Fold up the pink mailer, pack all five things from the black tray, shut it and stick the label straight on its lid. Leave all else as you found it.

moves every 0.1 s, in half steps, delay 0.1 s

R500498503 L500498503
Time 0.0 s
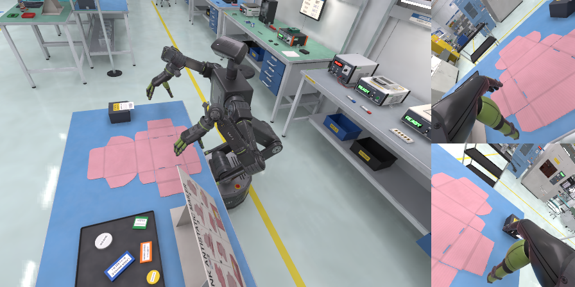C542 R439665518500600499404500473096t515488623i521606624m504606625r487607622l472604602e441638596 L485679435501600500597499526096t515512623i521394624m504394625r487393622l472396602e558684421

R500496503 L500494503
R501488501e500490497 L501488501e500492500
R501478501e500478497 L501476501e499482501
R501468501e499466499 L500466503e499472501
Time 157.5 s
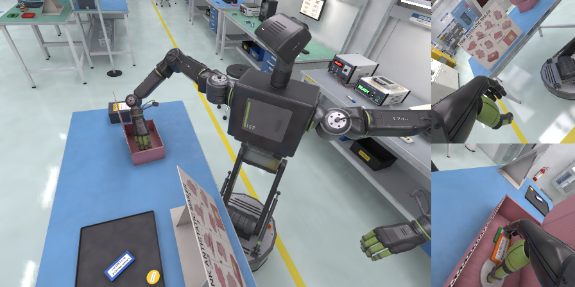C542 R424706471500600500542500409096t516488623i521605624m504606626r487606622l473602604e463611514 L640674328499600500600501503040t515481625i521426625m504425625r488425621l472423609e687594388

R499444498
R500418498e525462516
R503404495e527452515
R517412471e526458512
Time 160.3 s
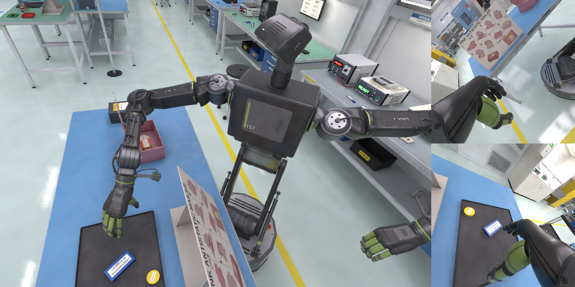C542 R438683342501600500465500406096t516488623i521605624m504606626r487606622l472603603e436631441 L640674328499600500600501503040t515481625i521426625m504425625r488425621l472423609e687593388

R489506409501538502500
R488522413500536502500
R489540425500532502500
R490550456501520502500
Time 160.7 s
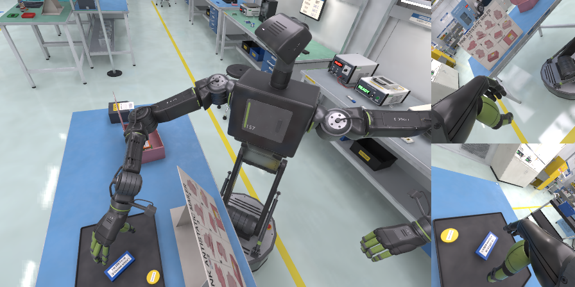C542 R437688323501600500442500419096t516488623i521605624m504606626r487606622l472603603e444636420 L640674328499600500600501503040t515481625i521426625m504425625r488425621l472423609e687593388

R494550484501510502500
R493532502
R497510505
hold
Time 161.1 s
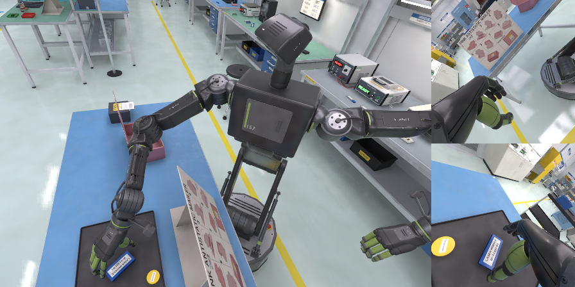C542 R436695320500600500438501421096t516488623i521605624m504606626r487606622l472603603e447639417 L640674328499600500600501503040t515481625i521426625m504425625r488425621l472423609e687593389

hold
R500520502
R500542500e509514496
R501550502e510514494
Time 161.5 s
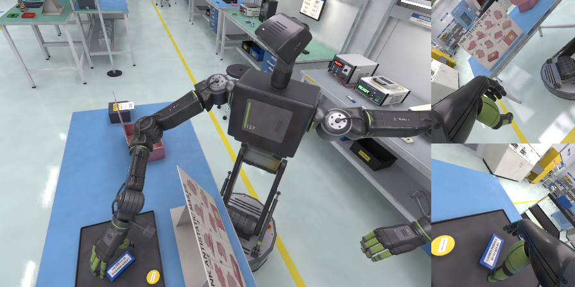C542 R436700320500600501438501421096t516488623i521605624m504606626r487606622l472603603e448641416 L640674328499600500600501503040t515481625i521426625m504425625r488425621l472423609e687593388

R500544502
R498536501
R500526502
R501514502
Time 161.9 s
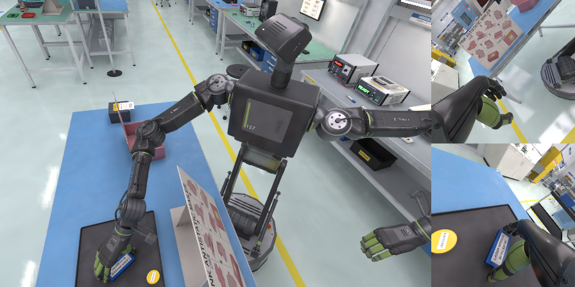C542 R437709320500600501439501421096t516488623i521605624m504606625r487606622l472603603e450644415 L640674328499600500600501503040t515481625i521426625m504425625r488425621l472423609e687593388

R499504504
hold
Rm500499500
Rt499510502i500495501m500495500r501495500l500496502
Rm500495500
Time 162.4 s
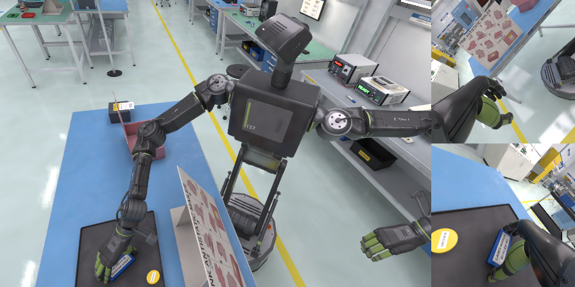C542 R437709320500600500439500421096t515490623i521604625m504606625r487605622l472602604e450644415 L640674328499600500600501503040t515481625i521426625m504425625r488425621l472423609e687593388

Rt500509501i500493500m500494500l500496502
Rt500505500i500495500m500494501r500496500l500495502
Rt500499500i500500501m500493501r500495500l500495502
Ri500501501m500493501l500494502
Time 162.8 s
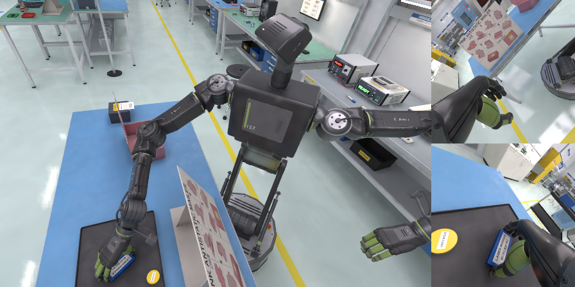C542 R436709320500600500439499421090t515496624i521600625m504603625r488599622l473591608e450644415 L640674328499600500600501503040t515481625i521426625m504425625r488425621l472423609e687593388

Rr499500500l499494501
Ri500502499m500494500r500501500l499497500
Rm500494500l499500499
Rm500494500
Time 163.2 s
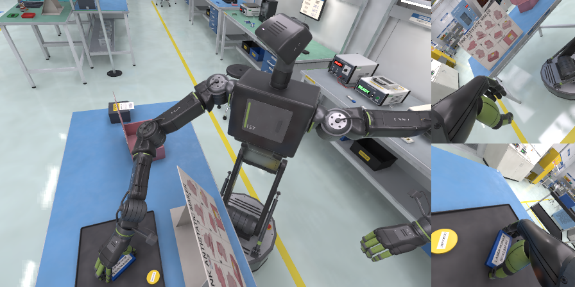C542 R436709320500600500439499421090t515494624i521600626m504598625r488599622l473583611e450644415 L640674328499600500600501503040t515481625i521426625m504425625r488425621l472423609e687593388

Ri500504499m500494501l499503498
Rt500504501i500503499m500498501l499511497
Rt500511502i500499501m500497501r500499500l499513496
Rt500518502i500494502m500495501r500498500
Rt500519502i500492502m500493501
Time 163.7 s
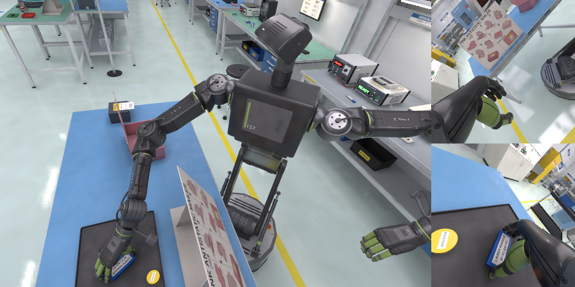C542 R437709320500600500439500421088t515496625i521601626m504598625r488598622l473593608e450644415 L640674328499600500600501503040t515481625i521426625m504425625r488425621l472423609e687593388

Rm500492500r500497500
Rm500491500
Rt500516501
Rr500497501
R499498504
R499476504
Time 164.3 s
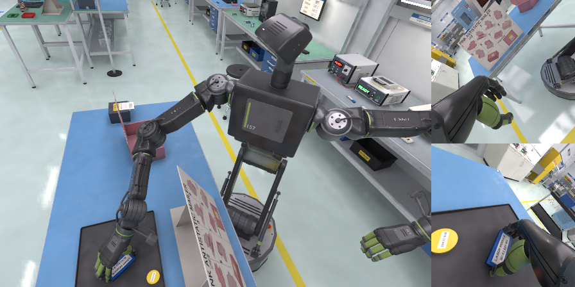C542 R437709320500600500439500421086t515497625i521599626m504598625r487597622l472595607e450644415 L640674328499600500600501503040t515481625i521426625m504425625r488425621l472423609e687593388

R499446504
R499416506498498500500
R501402515500496500500
R503410540500486500500t498517501r501499500
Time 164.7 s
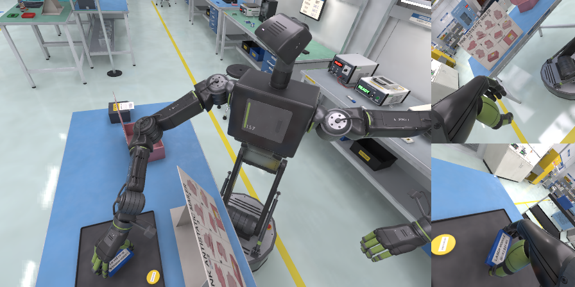C542 R436693321500600500440500420086t516497625i521599626m504597625r487597622l472595607e446638418 L640674328499600500600501503040t515481625i521426625m504425625r488425621l472423609e687593389

R506430567500474498500e455460573
R505462588500466498500
R508482595500464498500
R507492596500464498500
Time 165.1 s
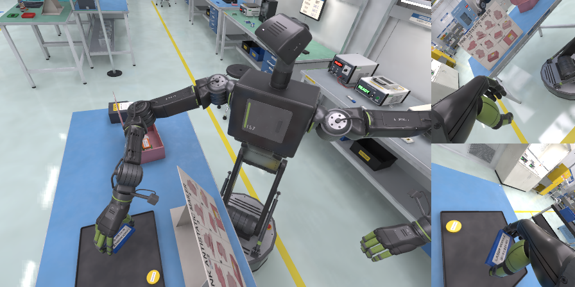C542 R438683338500600499459499409086t514498625i521599626m504598625r488598622l472595607e437632437 L640674328499600500600501503040t515481625i521426625m504425625r488425621l472423609e687593389

R507496596500462498500
R509496597500462498500
R509494597500462498500
R508494601500462498500
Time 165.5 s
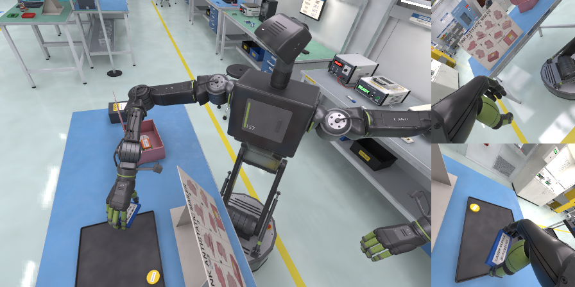C542 R440682358500600500486500401086t514498625i521599626m504598625r488598622l472595607e435626458 L640674328499600500600501503040t515481625i521426625m504425625r488425621l472423609e687594388

R509494605500464498500
R513496608500466500500
R513496608500468500500
R512496610500472498500
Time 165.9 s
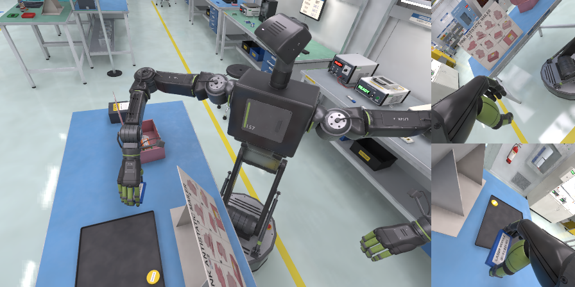C542 R442681381499600499512500401086t514498625i521599626m504598625r488598622l472595607e438616479 L640674328499600500600501503040t515481625i521426625m504425625r488425621l472423609e687594388

R514496611500474498500
R514496611500478498500
R515496607500482498500t500516501i499495501m501492500r500497500e548448574
R515498609500484498500
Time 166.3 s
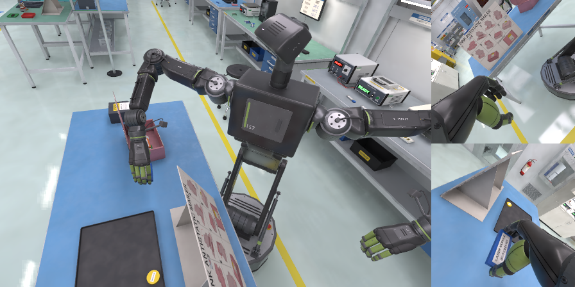C542 R445681405500600500529500404086t514498625i521599626m504598625r488598622l472595607e447602496 L640674328499600500600501503040t515481625i521426625m504425625r488425621l472423609e687594388

R513498608500484498500
R504498608502486500500
R495498606500488500500
R479500604500490498500
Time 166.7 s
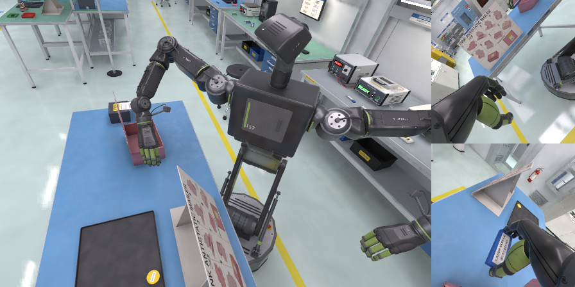C542 R447680428499600499539500408086t515498625i521599626m504598625r488598622l472595607e460595509 L640674328499600500600501503040t515481625i521426625m504425625r488425621l472423609e687594388

R465502601500494498500
R456502596502496500500
R447502592502498500500
R444504587
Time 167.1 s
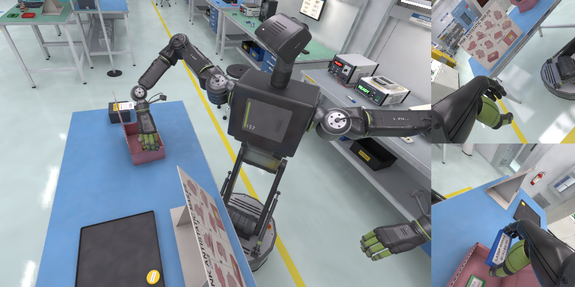C542 R438680450500600499542500409086t515498625i521599626m504598625r488598622l472595607e470596517 L640674328499600500600501503040t515481625i521426625m504425625r488425621l472423609e687594388

R442506587
R445514581
R451528572
R468554546
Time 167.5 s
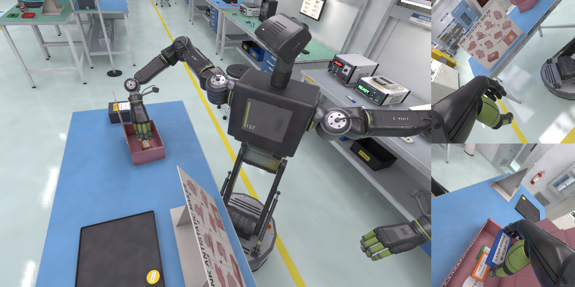C542 R426684468500600499542499409086t515498625i521599626m504598625r488598622l472595607e470600518 L640674328499600500600501503040t515481625i521426625m504425625r488425621l472423609e687594388

R485574521
R495576505
R498566500
R500548498
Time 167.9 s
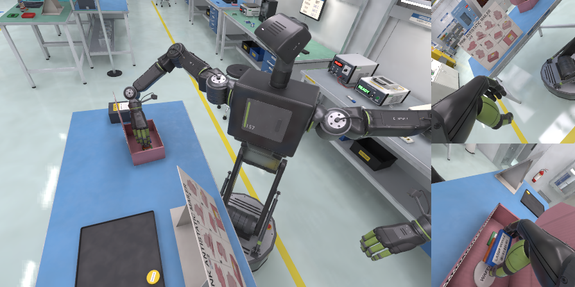C542 R424700471500600500542500409086t515498625i521599626m504598625r488598622l472595607e465608515 L640674328499600500600501503040t515481625i521426625m504425625r488425621l472423609e687594388

R500530498e488508491
R500514498e493500494
hold
hold
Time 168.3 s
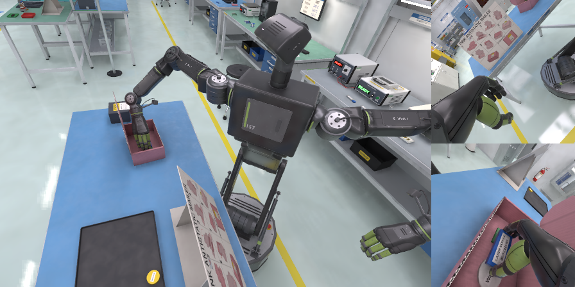C542 R424704471500600500542500409086t515497625i521599626m504598625r488597621l472595607e463609514 L640674328499600500600501503040t515481625i521426625m504425625r488425621l472423609e687594388

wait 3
Rt500508501i500498500m500496500r500498500
Rt499500500i500499500m500499500r500499500
Rt500498500i500502500m500502500r500502500l500502499
Rt500496500i500504499m500504500r500504500l500504498
Rt500493499i500504499m500509500r500506500l500508496
Rt501493498i500504499r500506500
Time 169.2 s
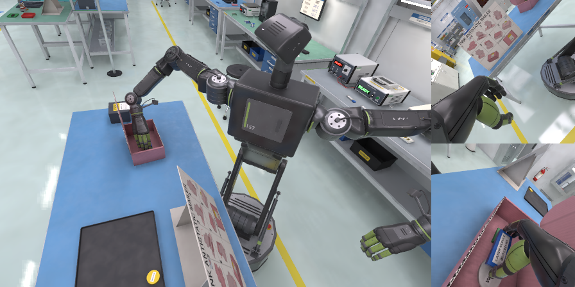C542 R424704471500600500542500409093t514493624i521602625m504601625r488600621l473597606e463609514 L640674328499600500600501503040t515481625i521426625m504425625r488425621l472423609e687594388

Rt501496499m500504500r500506500l499507497
hold
hold
hold
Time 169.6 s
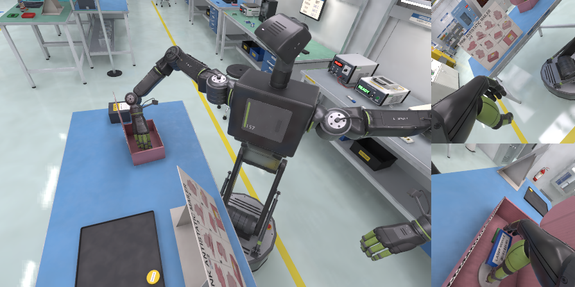C542 R424704471500600500542500409096t515488623i521605624m504607625r487607621l472603603e463609514 L640674328499600500600501503040t515481625i521426625m504425625r488425621l472423609e687594388

Ri500501500
hold
R499484498r500499500
R499458498
R501430496
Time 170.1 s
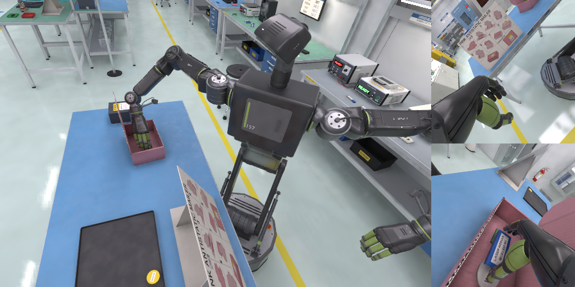C542 R424700471500600500542500409096t515488623i521605625m504607625r487607621l472603603e464607515 L640674328499600500600501503040t515481625i521426625m504425625r488425621l472423609e687594388

R503406495
R516410475
R534434445
R549462419
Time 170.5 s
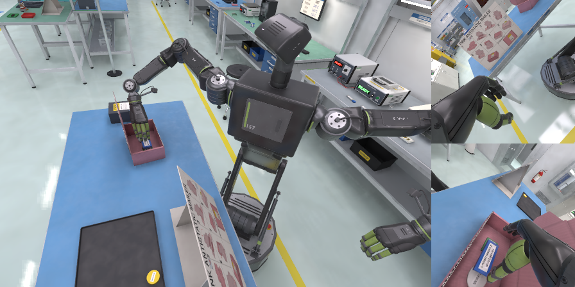C542 R428683465499600500542500409096t515488623i521605625m504607625r487606621l472603603e471599518 L640674328499600500600501503040t515481625i521426625m504425625r488425621l472423609e687594388

R556482407
R559494403
R556496405
R551496401
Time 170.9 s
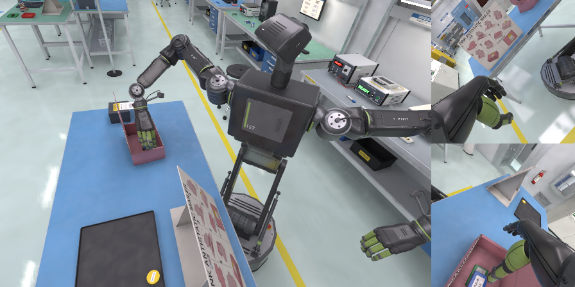C542 R440681445500600501542501409096t515488623i521605625m504607625r487606621l472603603e468596516 L640674328499600500600501503040t515481625i521426625m504425625r488425621l472423609e687594388

R542498397
R528500394
R516500391
R504500390
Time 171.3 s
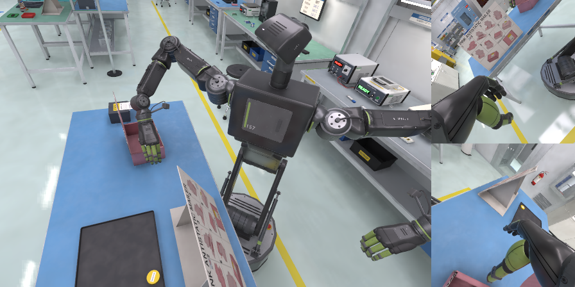C542 R447680422500600500542500409096t515488623i521605625m504607625r487606621l472603603e455598505 L640674328499600500600501503040t515481625i521426625m504425625r488425621l472423609e687594388

R495500387
R488500390
R488502390
R488502390500502500500
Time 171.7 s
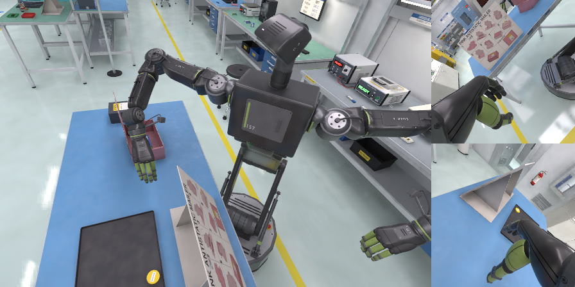C542 R446681397500600500542500409096t515488623i521605625m504607625r487606621l472603603e442609489 L640674328499600500600501503040t515481625i521426625m504425625r488425621l472423609e687594388

R490500390
R494500389
R499502388
R502502389
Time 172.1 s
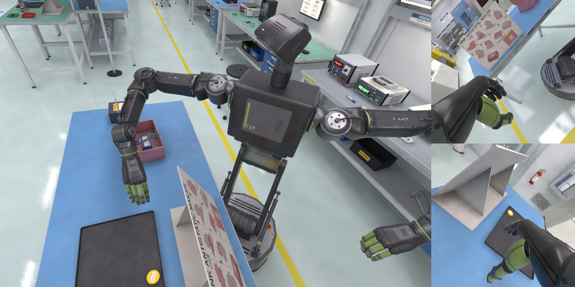C542 R445681376501600501541500409096t515488623i521605625m504607625r487606621l472603603e436618473 L640674328499600500600501503040t515481625i521426625m504425625r488425621l472423609e687594388

R508502391e492532397
R514502392
R518504393500502502500
R522504394
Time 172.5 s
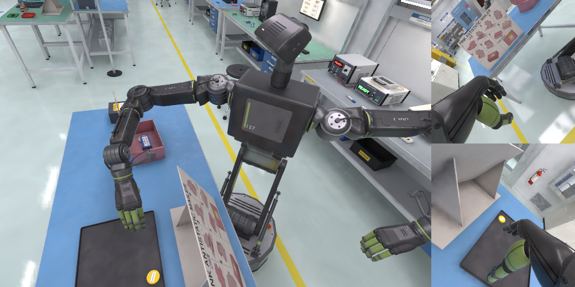C542 R448682349501600501540500409096t515488623i521605625m504607625r487606621l472603603e435628444 L640674328499600500600501503040t515481625i521426625m504425625r488425621l472423609e687594388

R526504395498502501500
R526504395
R526504395
R528514404498502501500e544506404
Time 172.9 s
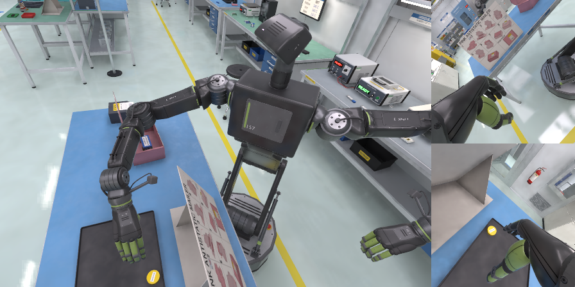C542 R453684325501600501539500408096t515488623i521605625m504607625r487606621l472603603e442632421 L640674328499600500600501503040t515481625i521426625m504425625r488425621l472423609e687594388

R535534416e550512415
R533548440e544518437
R527554476
R515540499
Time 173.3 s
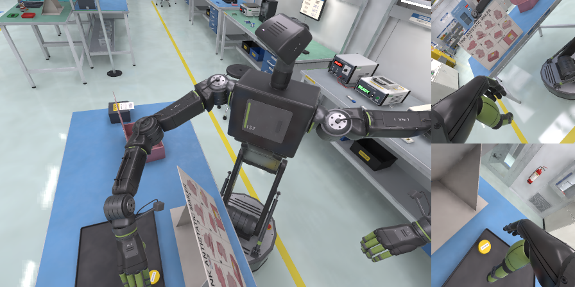C542 R460692311501600501539500408096t515488623i521605625m504607625r487606621l472603603e450634408 L640674328499600500600501503040t515481625i521426625m504425625r488425621l472423609e687593389

R507518506
hold
hold
hold
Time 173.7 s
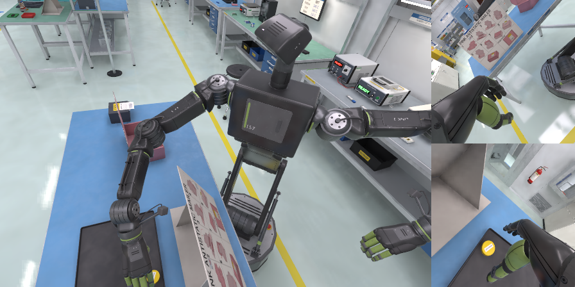C542 R462696312500600500539500408096t515488623i521605625m504607625r487606621l472603603e451636408 L640674328499600500600501503040t515481625i521426625m504425625r488425621l472423609e687594389

R501504502t500511501i500488500m500487500r500488500l500490505
R505510505i500488500
R508516508t500514501i500488500m500487500r500488500l501490505
R510520509t500512500i500489500m500488500r500488500l501490502
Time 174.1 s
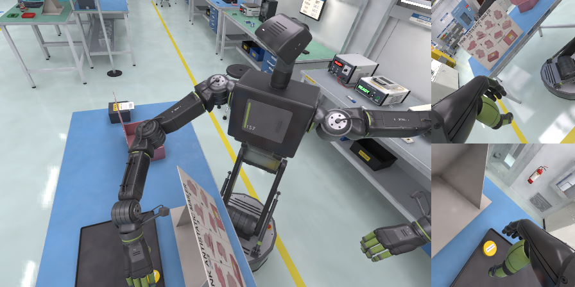C542 R463698312500600500539500408078t516499624i521592625m504594625r488594621l472593608e451638408 L640674328499600500600501503040t515481625i521426625m504425625r488425621l472423609e687594389

R510524509t499511500i500493500m500490500r500489500l500496501
R511524507t499505500i500495500m500495500r500495500l500496501
R509522506t500501500r500497500
R505520505t500505500i500496500m500499500r500499500l500498500
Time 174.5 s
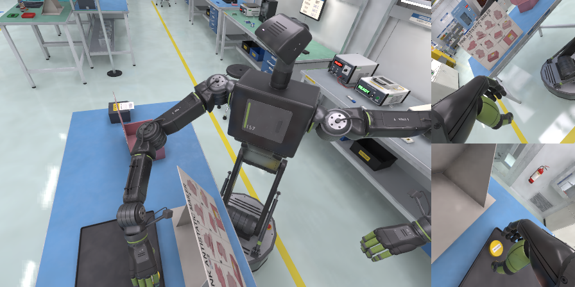C542 R465703313500600500539500408061t515509625i521585625m504585625r488585622l473587609e452640409 L640674328499600500600501503040t515481625i521426625m504425625r488425621l472423609e687594389

R501518504t500502500i500499500m500498500
R501514502t500505500i500496500
R500512502t500499500i500501500
R500512502
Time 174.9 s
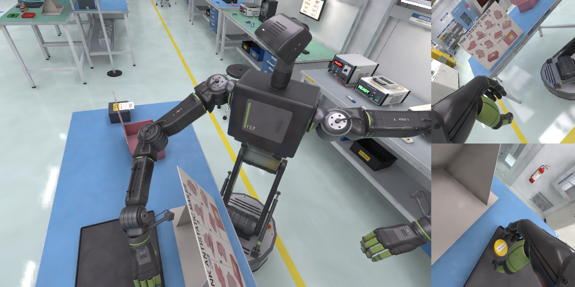C542 R466707313500600500539500408055t515512625i521582625m504583625r488584622l472586609e453642408 L640674328499600500600501503040t515481625i521426625m504425625r488425621l472423609e687594389

R500510502
R500508502
hold
hold
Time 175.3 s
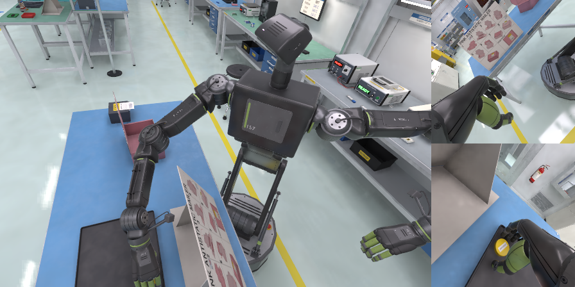C542 R466709313500600500539500408058t515510624i521583625m504583625r488584622l472586609e454643408 L640674328499600500600501503040t515481625i521426625m504425625r488425621l472423609e687594389

hold
Rt500505500i500495500m500495500r500495500l500494500
hold
Ri500495500r500495500l500495500
Rt500505500i500495500m500495500r500495500l500495500
